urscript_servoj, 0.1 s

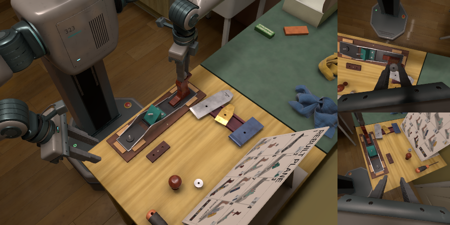R joints 103 72 -84 134 -76 70 4, 469 -245 193, 25 44 -86, 87 -50 0, 46. L joints 109 42 -94 134 -74 87 -69, 424 166 146, 0 0 -100, -35 94 0, 27. Torso joints 643. Base. Camera 906 -346 959, -41 37 -83, 70 72 -3
servoj([1.8059, 1.2627, -1.4671, 2.3428, -1.3221, 1.2263, 0.0612]) # right
rq_move(163) # right
servoj([1.9008, 0.7378, -1.6387, 2.3340, -1.2909, 1.5139, -1.2034]) # left
rq_move(201) # left
set_torso([0.643])
set_base([0.000, 0.000, 0.0000])

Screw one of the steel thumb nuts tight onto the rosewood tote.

servoj([1.8051, 1.2637, -1.4676, 2.3435, -1.3229, 1.2256, 0.0608]) # right
servoj([1.8492, 0.7388, -1.5781, 2.3394, -1.3074, 1.5539, -1.7747]) # left
rq_move(255) # left
set_base([0.000, 0.000, -0.0001])
